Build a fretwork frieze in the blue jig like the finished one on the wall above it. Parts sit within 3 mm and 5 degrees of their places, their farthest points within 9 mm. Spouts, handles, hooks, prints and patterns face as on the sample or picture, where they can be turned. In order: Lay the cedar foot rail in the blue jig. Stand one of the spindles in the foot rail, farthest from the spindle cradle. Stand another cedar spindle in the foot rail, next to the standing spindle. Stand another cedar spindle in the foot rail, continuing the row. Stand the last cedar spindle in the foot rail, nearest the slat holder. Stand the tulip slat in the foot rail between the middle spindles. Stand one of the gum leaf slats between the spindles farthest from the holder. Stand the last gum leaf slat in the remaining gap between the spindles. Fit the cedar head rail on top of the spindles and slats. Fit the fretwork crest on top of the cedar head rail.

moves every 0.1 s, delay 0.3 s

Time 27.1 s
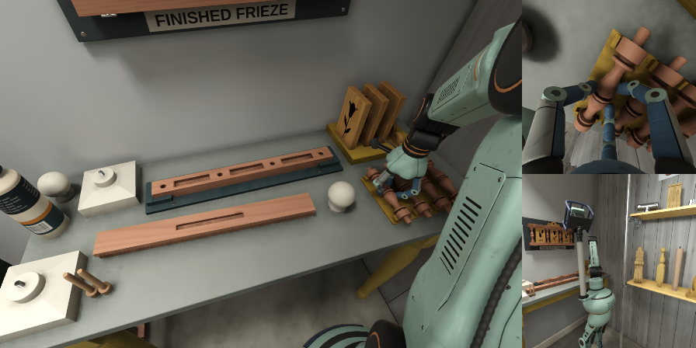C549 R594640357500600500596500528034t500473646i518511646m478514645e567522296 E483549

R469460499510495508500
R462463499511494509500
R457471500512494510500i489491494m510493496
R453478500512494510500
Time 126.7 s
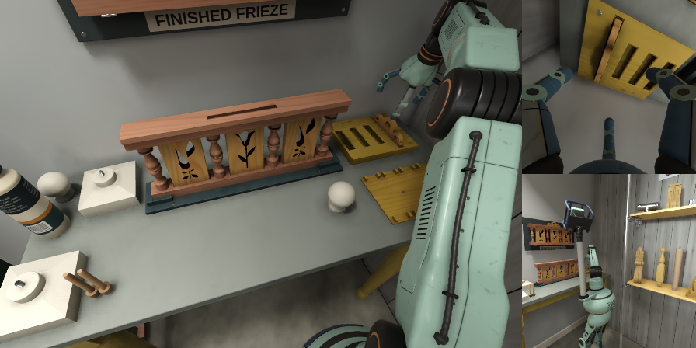C549 R611611419495597522401499484114t500435647i556533647m444533646e581554325 E483549

hold
R500500500501500500500
hold
hold
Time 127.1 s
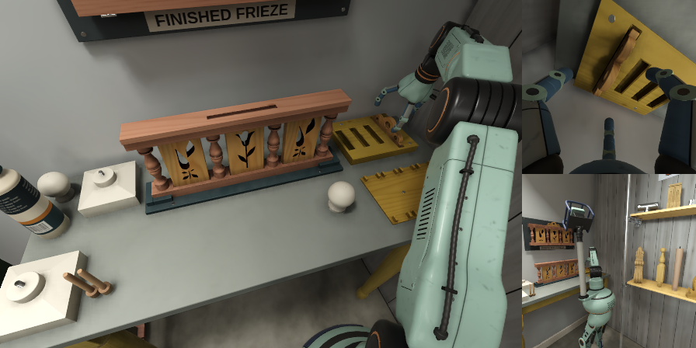C549 R614622420494597523403500474114t500435647i556533647m444533646e583558327 E483549

hold
R499507500500499500500t500509500i490494500m510493500
R498514500
R498517501t500508500i490494500m510494500
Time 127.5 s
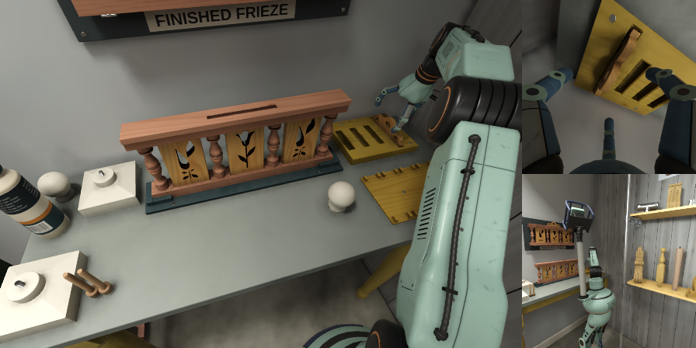C549 R614622420494597524403500474114t500435647i556533647m444533646e583557326 E483549

R499514500t500506500i490494500m511494500
R500508500t500505500i490494500m511494500
Rt500506500i490494500m511494500
Rt500507500i490494500m510494500
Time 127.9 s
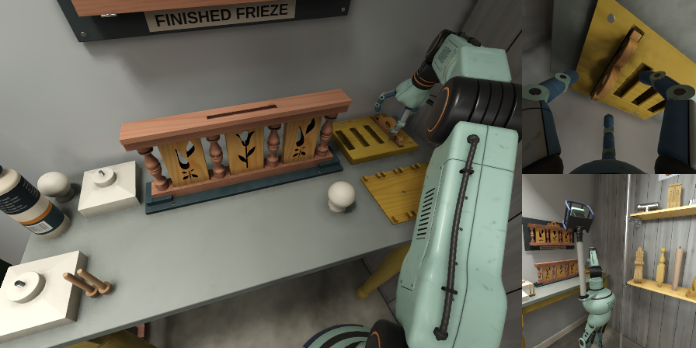C549 R613627420494597523404500473094t500444647i547528647m453527646e583558327 E483549

Rt500511500i490494500m510494500
Rt500512500i490494500m510494500
Rt500512500i490494500m509495500
Rt500512500i496497500m504498500
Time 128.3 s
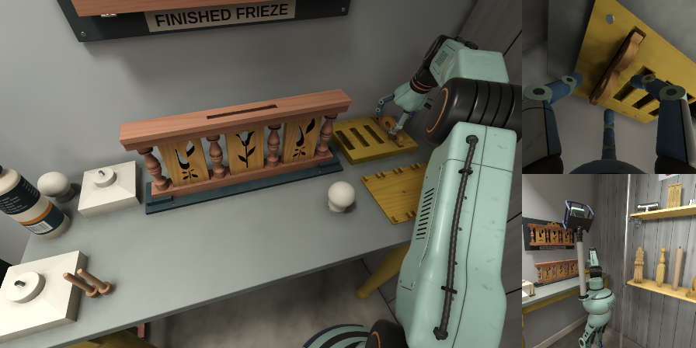C549 R613629420494597523404500473071t500451647i536521647m465520647e583558327 E483549

Rt500512500i496497500m504498500
Rt500503499i495497499m505497499
Rt500501500i499499500m501499500
Rt500505500i496498500m504498500
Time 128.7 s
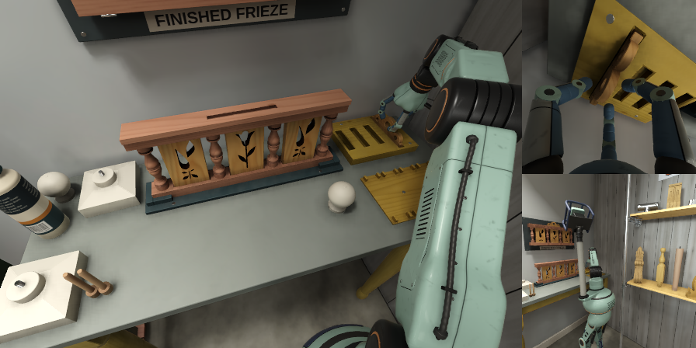C549 R613629420494597523404500473045t500466647i525515647m475514647e583558327 E483549

Rt500504500i496498500m504498500
Rt500505500m504498500
Rt500505500i496498500m504498500
Rt500505500i496498500m504498500
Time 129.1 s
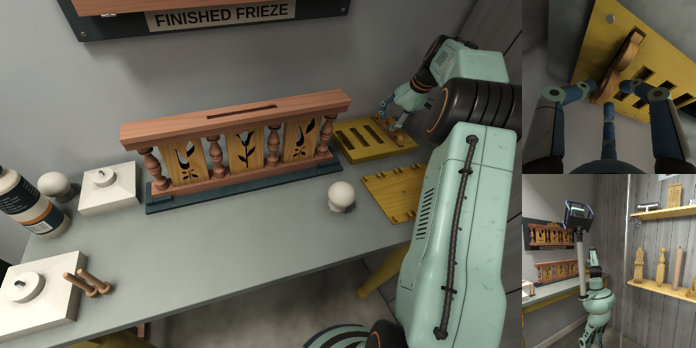C549 R613629420494597523404500473037t500471647i522513646m478512646e583558327 E483549

Rt500505500i496498500m504498500
Rt500505500i496498500m504497500
Rt500505500i496498500m504497500
Rt500501500i496497500m504497500
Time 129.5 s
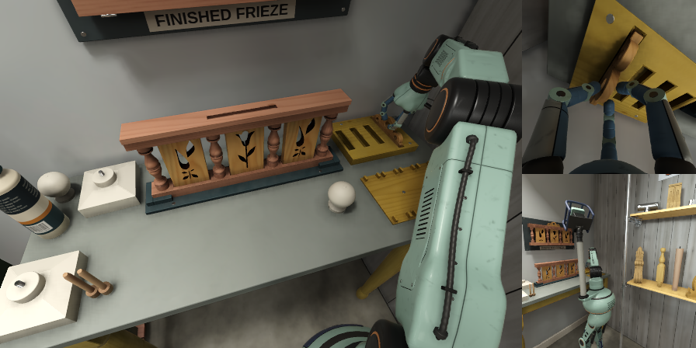C549 R613629420494597523404500473025t500478647i517510647m483510647e583558327 E483549

Ri500499500m505497500
Rt500500499m506496499
Rm506496499
Rm507496499
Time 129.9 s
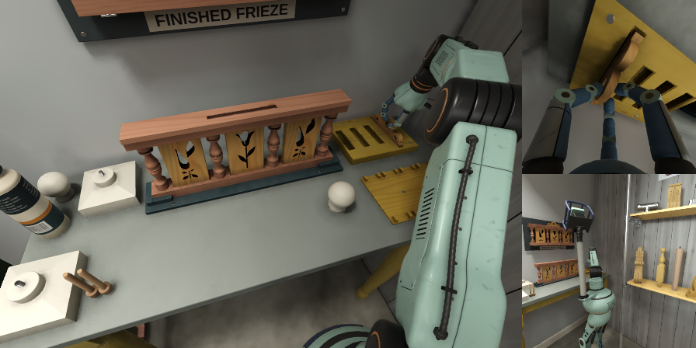C549 R613629420494597524404500473018t500482647i514509647m486508647e583558327 E483549

Rm507496499
Ri499500499m506496498
Rt500505498i495497497m507495495
Rt500506498i494497497m507495495
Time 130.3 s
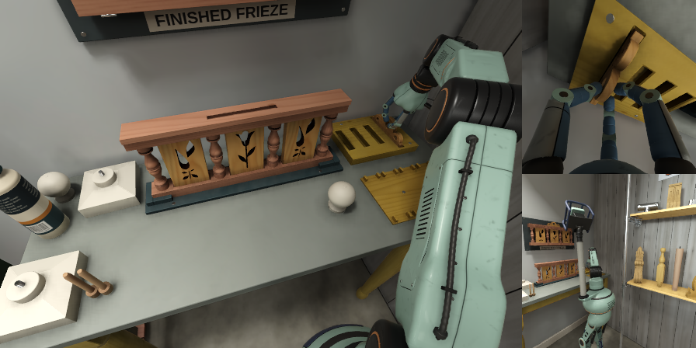C549 R613628420494597524404500473017t500480647i514508647m489507648e583558327 E483549

R500498500m507495495
R500491500
R500480500i497498499
R498468498500501500500
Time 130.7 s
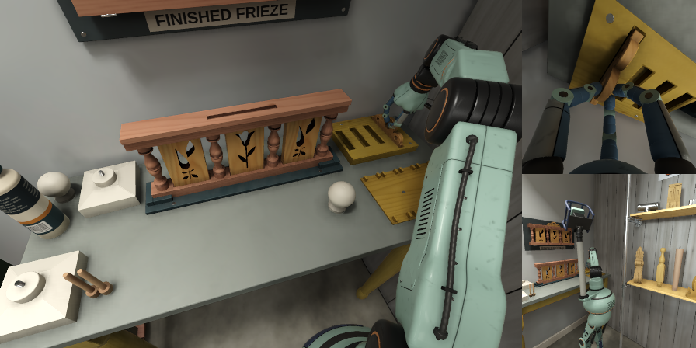C549 R613629420494597523404500473013t500480647i512507645m492506648e583558327 E483549

R495459496500504500500
R489453493500509500500
R484450490500513501500i499499500m505493497
R482448488500515501500
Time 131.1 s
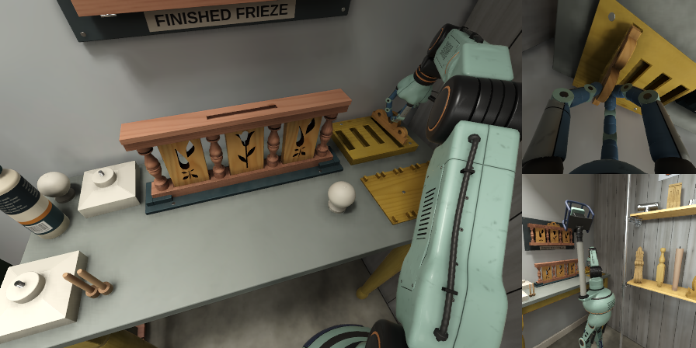C549 R613623420494597524404500473011t500480647i510506645m493506647e582556326 E483549

R483450488500515501500
R483450488500515501500
R480452488500515501500
R474455487500515501500
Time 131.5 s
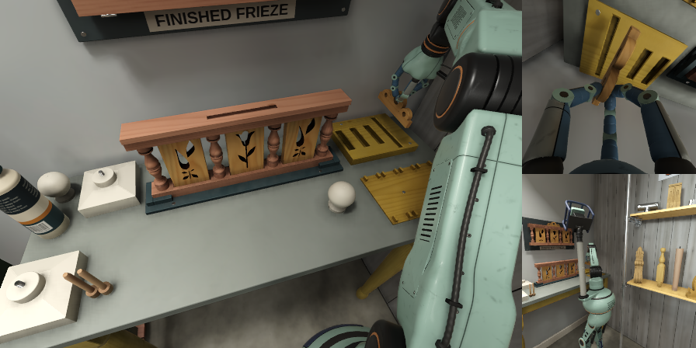C549 R607599416497597525400500491011t500480647i510506645m493506647e577545320 E483549

R468460484500516501500m504493496
R461469483500517502500
R455476482501517502500
R452486482500516501500
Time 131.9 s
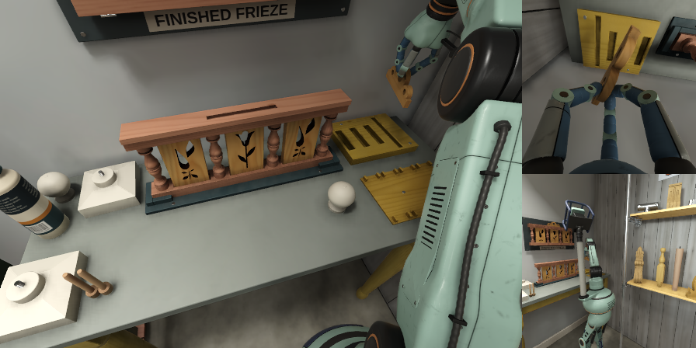C549 R598578410502597526401498515011t500480647i510506645m493506648e570536314 E483549

R449493482500515501500
R448497483500515501500
R448499483500515501500
R449500482500515502500
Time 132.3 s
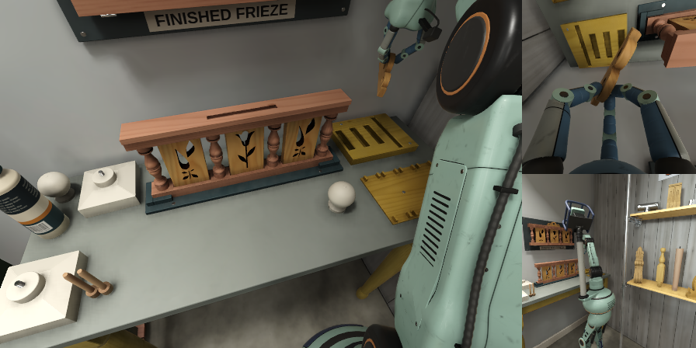C549 R580567403507596526408496539011t500480647i510506645m492506647e560526304 E483549

R449499482500515502500
R448499483500515501500
R448500483500515501500
R448500482500515502500
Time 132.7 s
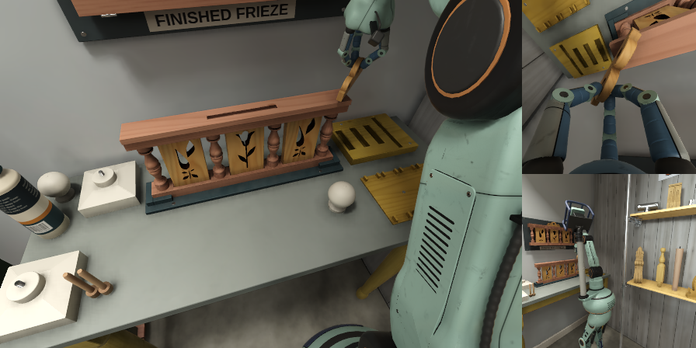C549 R557567395511596524419495559011t500480647i510506645m492506647e550520294 E483549

R449500482500515502500
R449500483500515501500
R449500483500514501500
R448500483500514502500t500506497i500498499
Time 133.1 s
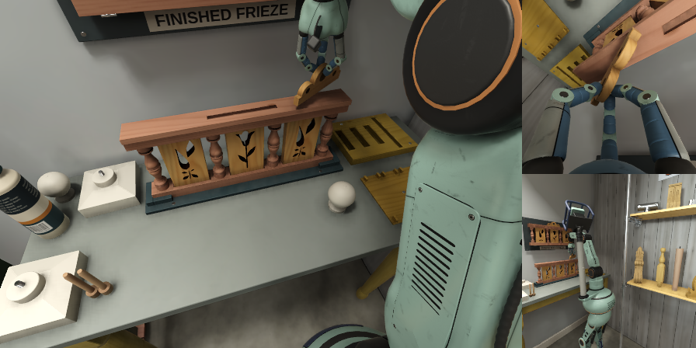C549 R535567387515596522435493576011t500480647i510506645m492506647e543518289 E483549

R448500483500515502500
R451500483500514501500
R457502485500512501500
R471507490500508501500
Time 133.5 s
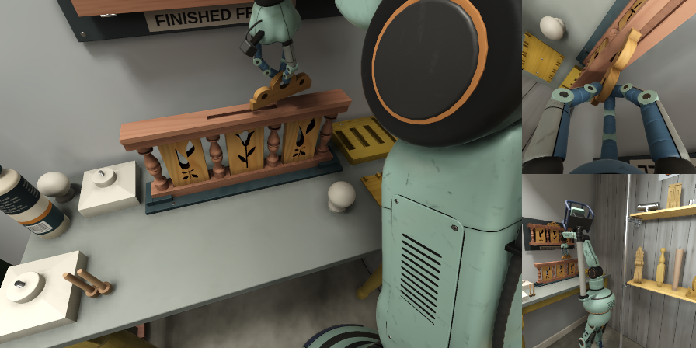C549 R512567379519596519454491588011t500480647i510506645m492506647e536519289 E483549

R487510496500504501500
R497506499
R500502500
hold
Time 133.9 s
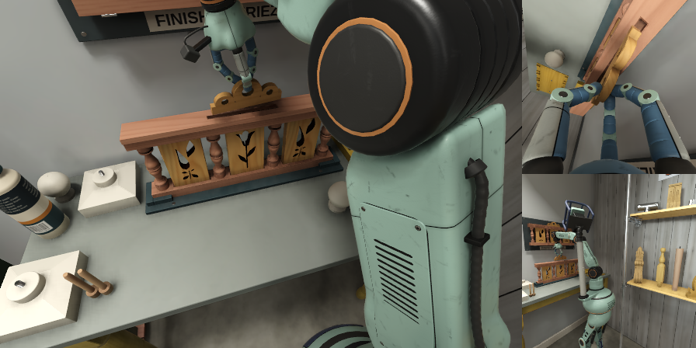C549 R494568373521596516470490595011t500480647i510506645m492506647e528522292 E483549

hold
R499501503497502499500
R498501505494504499500
R497503506493505498500
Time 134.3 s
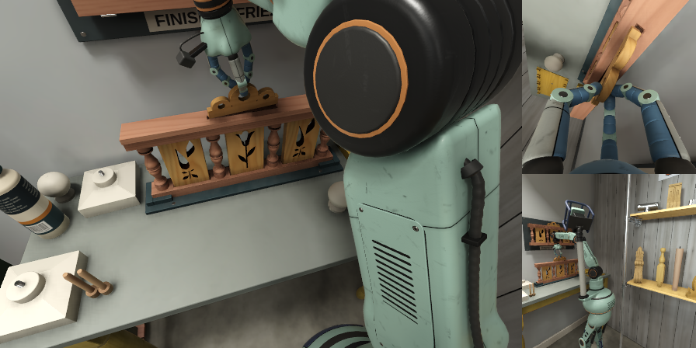C549 R493570373520597516471490595011t500480647i510506645m493506647e527522291 E483549

R498502506494504498500
R499501503496503499500
R499501501497502499500
R500503500
